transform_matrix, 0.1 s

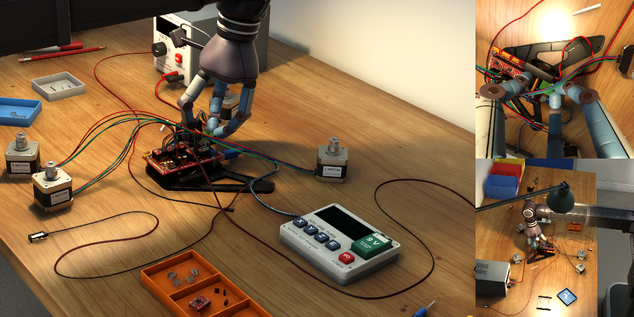R 38 740 45, -8 -16 -98, 9 98 -16, 24, tips 0 -44 150, 9 2 148, -6 4 146. Camera 882 102 589, -68 55 -49, 61 79 4
matrix: -0.993 0.092 -0.077 0.038 0.103 0.982 -0.157 0.740 0.061 -0.164 -0.985 0.045; gripper: 0.024; thumb: 0.000 -0.044 0.150; index: 0.009 0.002 0.148; middle: -0.006 0.004 0.146

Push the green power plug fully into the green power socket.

matrix: -0.992 0.102 -0.072 0.038 0.111 0.983 -0.149 0.739 0.055 -0.156 -0.986 0.043; gripper: 0.009; thumb: 0.000 -0.023 0.146; index: 0.004 0.006 0.145; middle: -0.008 0.004 0.147
